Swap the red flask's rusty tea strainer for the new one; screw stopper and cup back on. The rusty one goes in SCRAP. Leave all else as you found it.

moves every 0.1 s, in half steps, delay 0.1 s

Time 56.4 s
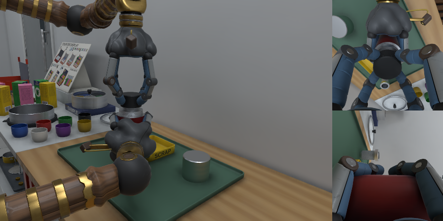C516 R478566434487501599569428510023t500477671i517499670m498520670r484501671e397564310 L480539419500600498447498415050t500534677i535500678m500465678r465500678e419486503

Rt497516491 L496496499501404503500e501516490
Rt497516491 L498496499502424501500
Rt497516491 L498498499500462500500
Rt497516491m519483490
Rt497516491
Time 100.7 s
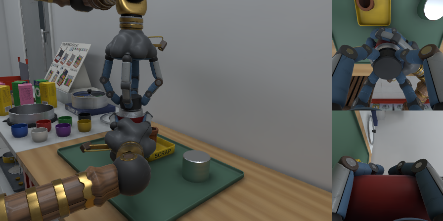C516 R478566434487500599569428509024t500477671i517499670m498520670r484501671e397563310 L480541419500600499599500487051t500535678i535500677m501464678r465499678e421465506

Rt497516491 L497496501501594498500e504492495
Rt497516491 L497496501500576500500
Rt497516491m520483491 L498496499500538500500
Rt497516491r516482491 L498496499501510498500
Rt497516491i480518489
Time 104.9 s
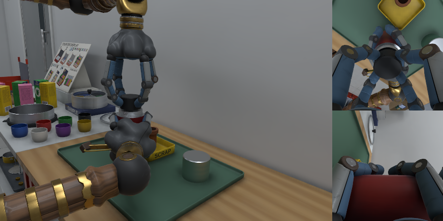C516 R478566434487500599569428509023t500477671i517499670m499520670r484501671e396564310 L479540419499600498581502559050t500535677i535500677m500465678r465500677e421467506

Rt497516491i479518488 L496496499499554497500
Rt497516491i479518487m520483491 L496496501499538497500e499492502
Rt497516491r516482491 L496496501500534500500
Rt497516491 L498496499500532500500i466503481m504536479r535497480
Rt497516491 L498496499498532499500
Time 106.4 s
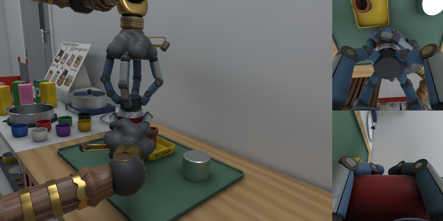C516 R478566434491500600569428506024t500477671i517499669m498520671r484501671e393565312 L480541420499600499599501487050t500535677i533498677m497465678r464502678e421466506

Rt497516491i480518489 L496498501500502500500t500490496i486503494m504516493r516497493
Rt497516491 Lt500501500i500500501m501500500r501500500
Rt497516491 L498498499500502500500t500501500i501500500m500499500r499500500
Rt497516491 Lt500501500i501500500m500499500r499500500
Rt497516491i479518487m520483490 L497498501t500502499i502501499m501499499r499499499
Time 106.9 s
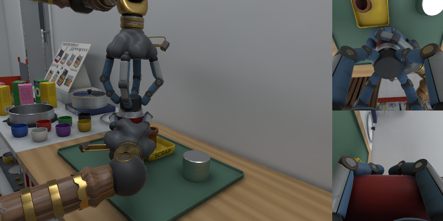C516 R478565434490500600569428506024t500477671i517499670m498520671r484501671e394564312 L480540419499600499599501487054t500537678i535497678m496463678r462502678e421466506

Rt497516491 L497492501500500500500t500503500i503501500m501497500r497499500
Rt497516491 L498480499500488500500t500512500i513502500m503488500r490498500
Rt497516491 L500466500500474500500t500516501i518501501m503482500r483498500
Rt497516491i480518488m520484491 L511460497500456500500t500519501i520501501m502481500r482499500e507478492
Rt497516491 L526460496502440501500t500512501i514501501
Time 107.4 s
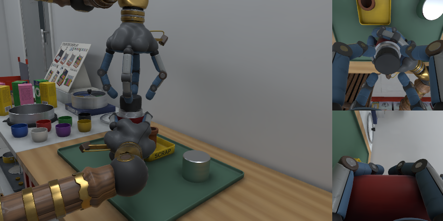C516 R478566434489500599569428507023t500477671i517499670m498520670r484501671e395564311 L480535419499600498600501501081t500551678i549499678m499450678r450500678e421464506

Rt497516491 L538468491502432501500m501493501
Rt497516491 L545480489502428501500e518492468
Rt497516491r517482490 L549488490502428501500e523490461
Rt497516491i480518489m519484492 L552492489503430499500r500500501
Rt497516491 L556498488501430498500
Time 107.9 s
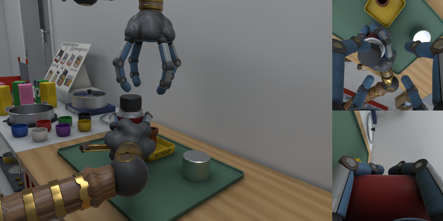C516 R478566433489500599569428507023t500477671i517499670m499520670r484501671e395564312 L493530417498600499578502563100t500559679i559500679m500440679r440500678e426460498

Rt497516491 L560500489501428498500
Rt497516491i479518488m520483491 L558506489501428498500e522500450
Rt497516491i479518487r516482491 L556510488501430498500e520500450
Rt497516491 L554516490503430499500e519508445
Rt497516491 L549522490503430499500e517514447
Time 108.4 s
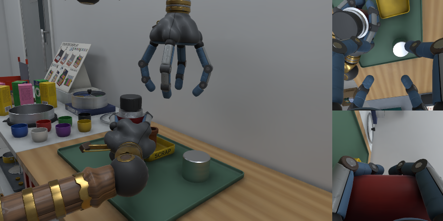C516 R478566433489500599569428507024t500477671i517499670m498520671r484501671e395564311 L509531414499600499520501598100t500559679i559500679m500440679r440500679e432460486

Rt497516491i480518488 L545528491501430496500e516518450
Rt497516491 L540534494501428496500e512522454
Rt497516491 L535542494501428498500e508524454
Rt497516491 L529550494501430498500e508528454
Rt497516491 L523558495501430496500e506532460
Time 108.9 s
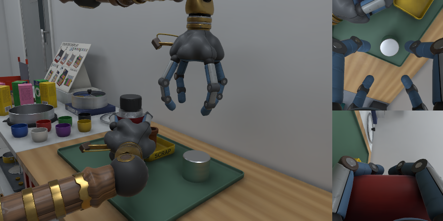C516 R478566433489500599569428507024t500477671i517499670m498520671r484501671e395564311 L522541411499600500453499589100t500559679i559500679m500440679r440500679e436465472

Rt497516491 L518566497501430496500
Rt497516491i480518489 L511574499501430498500
Rt497516491m520483490 L504582501499430497500
Rt497516491 L499574502499442497500
Rt497516491 L497554501501458498500e496528480
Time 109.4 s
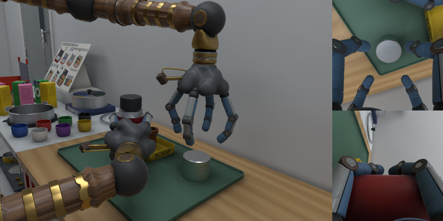C516 R478566433489500599569428507024t500477671i517499670m498520670r484501671e395564311 L526562410499600500409500541100t500559679i559500679m500440679r441500679e436476463

Rt497516491i479518487 L496528501501476498500e501512484
Rt497516491m520484491 L496508501
Rt497516491
Rt497516491
Rt497516491i480518488
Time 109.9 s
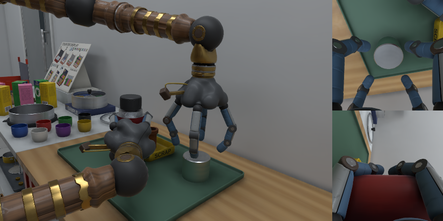C516 R478566433489500599569428507023t500477671i517499670m498520670r484501671e394564312 L526567410500600500404500526100t500559679i559500679m500440679r441500679e436479462

Rt497516491
Rt497516491r517482490
Rt497516491
Rt497516491
Rt497516491i480518489m519484492
Rt497516491 L496496501
Rt497516491
Rt497516491i479518488
Rt497516491i479518487m520483490r516482491
Rt497516491 L497504503t500496500i496500500m500504500r505500500
Rt497516491 L496518505t500495500i495500500m500505500r506500500
Rt497516491m520484491 L496532505t500495500m500505500
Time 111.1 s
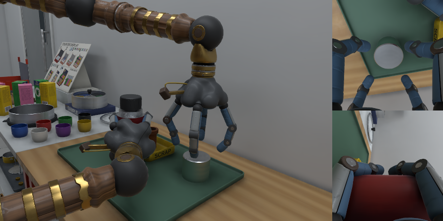C516 R478566433489500599569428507024t500477671i517499670m498520670r484501671e394564312 L526567410500600500404500527099t500559679i559500679m500440679r441500679e436479462

Rt497516491i480518488 L495542503t500495500i495500500m500506500r506500500
Rt497516491m519484492r517482490 L495548503t500495500i495500500m500506500r506500500
Rt497516491 L495542503t500495500i495500500m500506500r506500500
Rt497516491 L497528501t500495500i495500500m500506500r506500500
Rt497516491i480518489 L496514501t500495500i495500500m500506500r506500500
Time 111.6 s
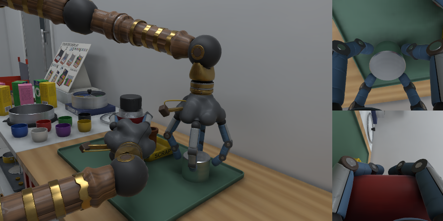C516 R478566433489500599569428507024t500477671i517499670m498520671r484501671e394564312 L526579411500600500404500527082t500550679i551500679m500449679r450500679e435486459

Rt497516491m520483491 Lt500495500i495500500m500506500r506500500
Rt497516491r516482491 Lt500495500i495500500m500506500r500500499
Rt497516491i479518487 L497496501t500499500i498500500m500503499r503500499
Rt497516491 Lt500488496i482500494m500519493r520500493
Rt497516491m520483490 Lt500478490i468500486m500533485r535500485
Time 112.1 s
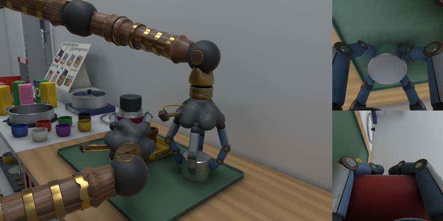C516 R478566433489500599569428507024t500477671i517499670m498520671r484501671e395564312 L526581411500600500404500527072t500545679i546500679m500454680r454500679e435487458

Rt497516491i480518488 Lt500471486i460500480m500541479r541500479
Rt497516491 L496490501500498500500
Rt497516491 L496470501500490500500t500473488
Rt497516491m519484491 L497444501500480500500t500474488e506468506
Rt497516491r517482490 L497416501498470499500
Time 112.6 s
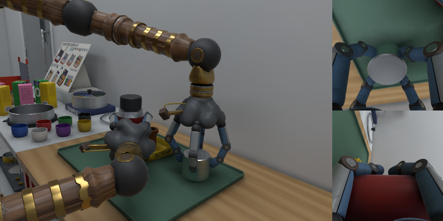C516 R478566433489500599569428507023t500477671i517499669m498520670r484501671e394564312 L526578411500600500403500523068t500543678i545500678m500456678r457500678e435486459

Rt497516491 L494398505498462499500
Rt497516491m520484492 L486394504499456502500
Rt497516491 L480394504499452502500e505448525
Rt497516491 L469398505499450502500
Rt497516491i480518489 L457402510499446502500
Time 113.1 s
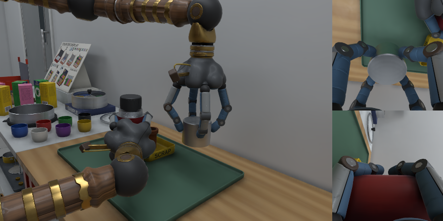C516 R478566433489500599569428507024t500477671i517499669m498520671r484501671e394564312 L524553411501600500401501486068t500543678i545500678m500456678r457500678e436473468

Rt497516491m520483490 L444410512499442502500
Rt497516491r516482491 L433416515499438502500e483466560
Rt497516491i479518488 L422426515499436502500e481470561
Rt497516491m520484491 L413436517499436504500e476482562
Rt497516491 L407448517499436504500e471490564
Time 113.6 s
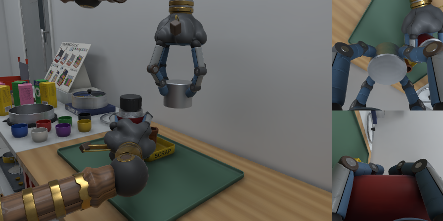C516 R478566433489500599569428507023t500477671i517499670m498520670r484501671e395564311 L509529414501600500424501435068t500543678i545500678m500456678r457500678e431462486

Rt497516491 L407460517499432502500e470492562
Rt497516491 L411480516499430504500e474504550
Rt497516491m520484492 L422502513499430504500e473516546
Rt497516491i479517487r517482490 L438540510499432504500e480534531
Rt497516491 L456562507499440504500e482544524
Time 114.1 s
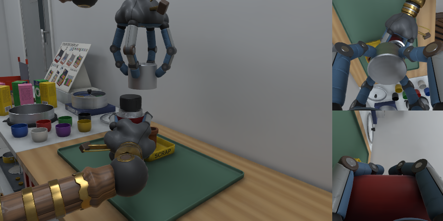C516 R478566433489500599569428507024t500477671i517499670m498520670r484501671e395564312 L485521418501600499478500402068t500543678i545500678m500456678r457500678e423461503

Rt497516491 L476562503499458502500e491542508
Rt497516491i480518488m519483490 L489548501499476502500e495530503
Rt497516491i480518489 L493546502m496539481r536502484
Rt497516491
Rt497516492
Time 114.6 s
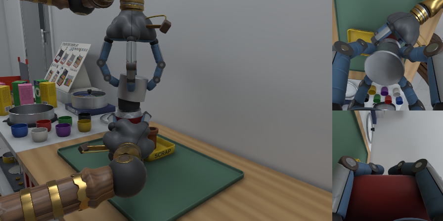C516 R477565433489499599568427506024t500477671i517499669m499520670r484501671e394564312 L480530419499600498513498401067t500543677i549502680m507456678r462497673e421468506

Rt497516491i479518488m519484492
Rt497516491 L494534500504500495500
Rt497517491
Rt497516491r516482491
Rt497516491 L494530500
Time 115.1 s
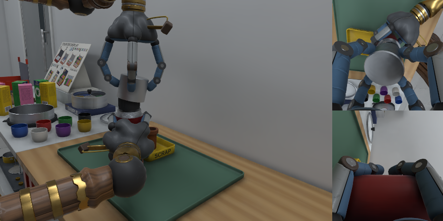C516 R477565433490499599568427506024t500477671i517499670m499520671r484501671e394564312 L480530419497600497513498401067t500543677i549502680m507456678r462497673e421468506

Rt497516491m519483490 L494522500
Rt497516491 L494514498
Rt497516491i479518487 L494506498
Rt497516491m519484492 L494500498
Rt497516491m519485492 L492498498
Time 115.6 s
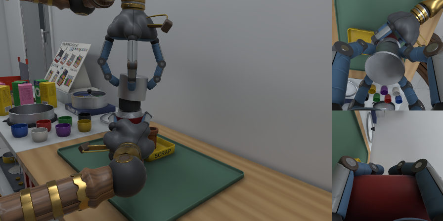C516 R478565433490499600568427506023t500477671i517499670m498520670r484501671e394565312 L480529420498600498514499401068t500543677i548501679m505456678r460498676e421467506

Rt497516491 L494490498i460500481m498539481r538500481
Rt497516491i480518488m519484491
Rt497516491 Li462502482m501539481r539498480
Rt497516491 L497498501
Rt497516491r517482490
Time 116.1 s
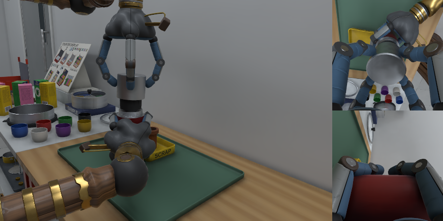C516 R478566434489500599569428507024t500477671i516499669m498520670r484501671e395564312 L479528419500600499513499401068t500543678i546501678m503456678r459499677e421467506

Rt497516491i480518489
Rt497516491
Rt497516491 L498500499i462502482m500539481r539498479
Rt497516491i479518488
Rt497516491i479518487
Rt497516491
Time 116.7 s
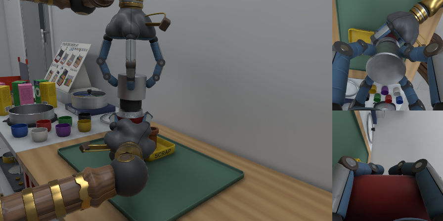C516 R478565434489499599569428507024t500477671i517499670m498520670r484501671e395564312 L479528419500600499513499401068t500543678i547502678m504456678r460498677e421467506

Rt497516491
Rt497516491
Rt497516491 L494500500503500497500
Rt497516491 L489502496504500493500
Rt497516491 L487502496504500493500
Rt497516491m519485492 L492504498504500495500
Rt497516491 L496506501t499473488i461502483m500539481r539498479
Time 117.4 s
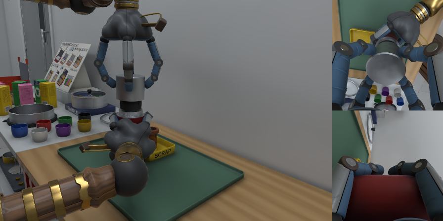C516 R478565433489500599569428507024t500477671i517499669m498520670r484501671e395564312 L478529419503600501513501401068t500543678i547502678m505456678r460498677e421467506

Rt497516491 L497510501
Rt497516491 L497510501
Rt497516491i480517489 L497508501
Rt497516491 L497508501
Rt497516491 L497510501e500500500
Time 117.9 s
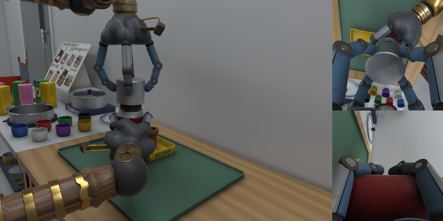C516 R478566434489500599569428507024t500477671i517499670m498520670r484501671e395564312 L478532419504600502513502401068t500543678i548503679m507456678r461497676e421468506

Rt497516491i479518488 L497508501
Rt497516491 L498506499
Rt497516491 L498508499t499474488i460499482m496539481r537500479
Rt497516491 L497510501
Rt497516491i479517487 L497510501
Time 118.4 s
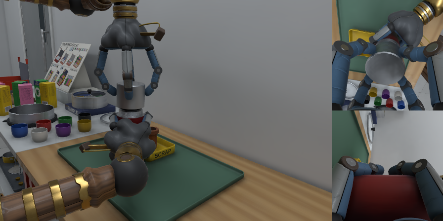C516 R478566433489500599569428507024t500477671i517499670m498520670r484501671e395564312 L478534419504600502513502401068t500543678i548503679m507456678r461497676e421468506

Rt497516491 L497508501
Rt497516491 L497508501
Rt497517491 L497508501t499473488r538500478
Rt497517491i480518489 L498508499
Rt497517491 L498508499
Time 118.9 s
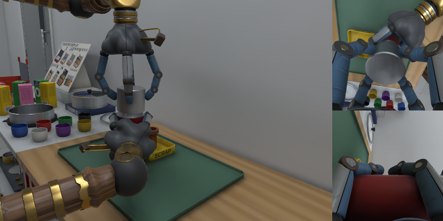C516 R478566434489500599569428507024t500477671i516499669m499520670r484501671e395564312 L478537419504600502513502401068t500543678i548503679m507456678r461497676e421470506

Rt497517491 L497510501
Rt497517491i479517487 L497510501
Rt497517491 L497498501
Rt497517491
Rt497517491i480517488
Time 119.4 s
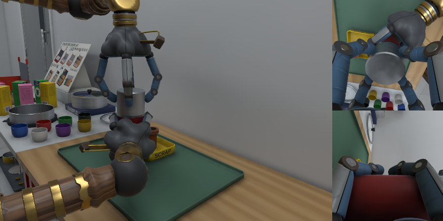C516 R478565434489499599569428507024t500477671i516499669m498520670r484501671e395564311 L478539419505600502513502401068t500543678i548503679m506456678r461497676e420471506

Rt497517491i480517489
Rt497517491 Lt499474488i461499483r539501477
Rt497517491
Rt497517491 L497498501500506500500
Rt497517491i479517488 L497500501501520503500
Rt497517491 L497500501501538503500
Rt497517491r516482491 L497500501504558501500e503490499
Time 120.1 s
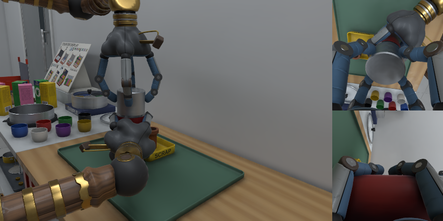C516 R478565434489500599569428507024t500477671i517499670m498520670r484501671e395564311 L478539419504600502506502400068t500543677i548502679m506456678r461498676e420471506

Rt497517491 L497502501504574501500
Rt497517491 L498502499505586504500e503488499
Rt497517490 L498502499505590504500
Rt497517490 L498502499505592504500e506482494
Rt497517490 L498502499507592504500t499474488i462500484
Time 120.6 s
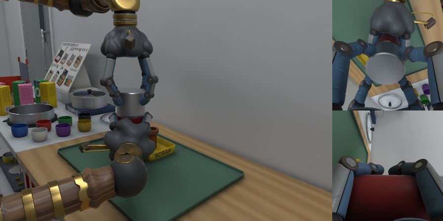C516 R478565433490498599569428506024t500477671i517499670m499520670r484501671e394564312 L479539419505600501440504420068t500543677i548502679m506456678r461498676e420469507

Rt497517491i479517487r517482490 L496502499508594502500e507486492
Rt497516491 L496502499508594502500
Rt497517491 L496502499508592502500t499474489i463501486m499540481r540500476e507486492
Rt497517491i480517489 L497502497508592502500
Rt497517491 L497502497508594502500e507486490
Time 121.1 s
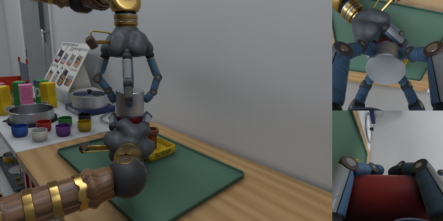C516 R478565434490498599569427505024t500477671i516499669m499520670r484501671e394565312 L479539419504600500400504496068t500543677i547501678m505455678r460498677e420465507

Rt497517491 L495502496510594501500
Rt497517491i479518488 L494502498511592499500e511482487
Rt497517491m519485493e519500487 L494502498509592499500t499474488i464502486m500540480r541500474
Rt497517491 L494502498508592500500
Rt497517490 L494504498509594499500
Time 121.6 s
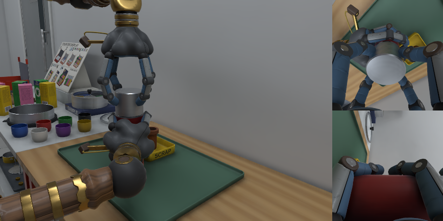C516 R478565434490498599567426505024t500477671i517499670m499520670r484501671e393565313 L479539419504600500434503575068t500543678i547501678m504455678r460498677e420462507

Rt497517491m518483491 L494504498509594499500e507488490
Rt497517491 L494504498509592499500
Rt497517491m518483490r516482491 L494504498509592497500t499474488i465502487m501539481r542499473e504486495
Rt497517491 L494502498508592496500
Rt497517491 L494502500508592496500t499473488m500538482
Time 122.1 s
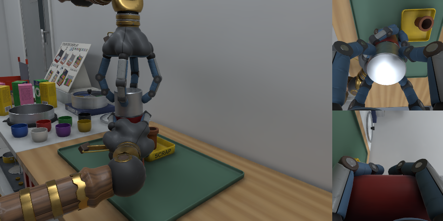C516 R478565434490499600567426506024t500477671i517499670m499520671r484501671e393565313 L479539419502600501517499599068t500543678i547502678m505456678r460498677e421459506

Rt497517490m518484492 L496504501506594495500e500494500
Rt497517490 L496504501505594497500t499473487
Rt497517490m518485492 L496502501505592497500t499472487i464500487m499537483e499492502
Rt497516491r517482490 L496502501503592497500t499472487
Rt497516491m518484491 L496502501503592497500t499472487e496496505
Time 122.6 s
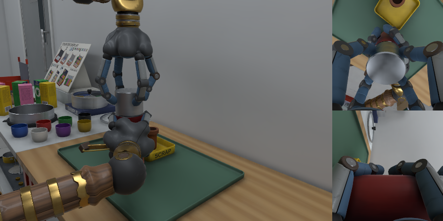C516 R478565434490500600567426507024t500477671i517499670m499520671r484501671e394564312 L479539419502600502587497549068t500544678i548503679m506457677r461498676e422457505

Rt497516491 L496502501501592496500t499472487i463499486
Rt497516491m518484492 L496502501501592498500t499472487e496498507
Rt497516491 L497502501501592498500t499472487m497537483r540500475
Rt497516491i479518487r516482491 L497502501500594500500t499472487e496500505
Rt497516491 L497502501502594501500t499473487
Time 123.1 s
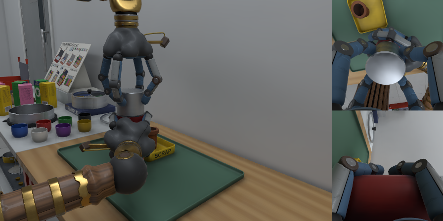C516 R478566434490501599568427507024t500477671i517499670m498520671r484501671e394564312 L479539419503600503593498464068t500544678i549503679m507456677r461497676e422455505

Rt497516491 L497502501500578500500t499472487e496500505
Rt497516491e504496499 L497502501497540501500t499473487i462499485r540501475
Rt497516491
Rt497516491i480518488 L497502501498500499500
Rt497516491m519483491
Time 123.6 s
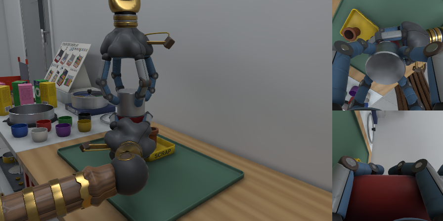C516 R478566434489500599569428508024t500477671i516499669m498520671r484501671e395564311 L479539419504600502561499421068t500544678i549503679m507456678r461497676e422453505

Rt497516491
Rt497516491 L497498501500500500500
Rt497516492
Rt497516492 Lt499472487i462498485m496537483
Rt497516491
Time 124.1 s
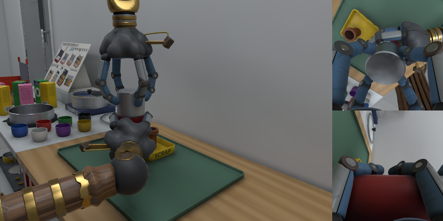C516 R478566434489500599569428508024t500477671i517499669m498520671r484501671e395564311 L478539419505600503561499421068t500543678i549503680m507456678r462497675e422453505

Rt497517491i480518489 L497498501500500500500
Rt497517491
Rt497517491
Rt497517491i479518488
Rt497517491i479518487 Lt499478490i469498489m496530487r533502481
Rt497517491 L497500501497498501500t500491497i487499497m499512496r514501494
Rt497517491 L499502502t500501500i500500501m500500501r500500501
Rt497517491 L499502504497496501500t500501500i501500500m500499500r499500500
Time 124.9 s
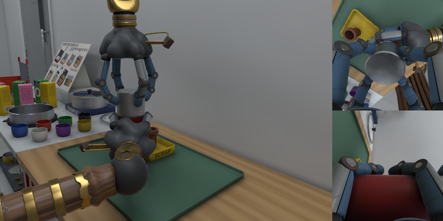C516 R478566434489500599569428508024t500477671i517499670m498520671r484501671e395564311 L478539419505600503561499421068t500544678i549503680m507456678r461497676e422453505

Rt497517491 L497502503497492501500t500501500i502500500m500498500r499500500
Rt497517491 L497502501498462499500t500501499i502499499m500498499r499500499
Rt497517491 L499500502496426499500t500504500i504499499m499494500r495500500e500504500
Rt497517491i480518489 L497500501496410499500t500506500i503498499m496494501r491501502
Rt497517491 L497498501496406499500t500506501i501498500m495495501r489503503
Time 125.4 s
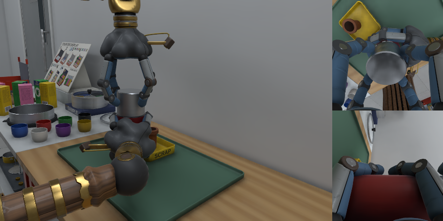C516 R478566434489500599569428508024t500477671i517499670m498520671r484501671e395564311 L478540419504600502581498442076t500549678i552503680m507453678r457497676e422454506

Rt497517491 L498498499497406497500t500503501i499498500m495497501e500504500
Rt497517491i479518488 L498500499497408497500i499498500m496499500r496502501
Rt497517491i479518487 L496498499496408499500t500499500m498499500
Rt497517491m519483490 L496498501496406499500e503508499
Rt497517491 L497498501497406497500
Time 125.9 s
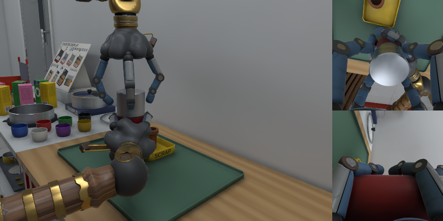C516 R478566433489500599569428507024t500477671i517499670m498520671r484501671e395565311 L478540419504600502596496527086t500553679i553500679m501448679r447500679e422456506

Rt497517491 L498498499497408497500m499500500e503506499
Rt497517491m519484492 L496500499496408499500
Rt497517491i480518488 L497498501496408499500e503504499
Rt497517491 L497498501497408497500
Rt497517491 L497498501497406497500
